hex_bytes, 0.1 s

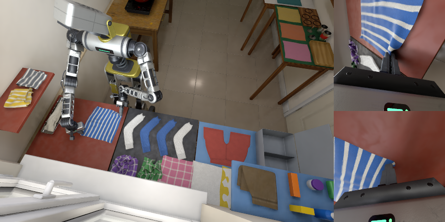R -623 1186 388, 0 100 0, -91 0 -41, 0. L -345 1178 540, -19 69 -69, 19 72 67, 3. Base. Camera 1980, 2 90 44, 100 -2 0

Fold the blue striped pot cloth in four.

800800800800800800FFF800800800800800800FFF800800800
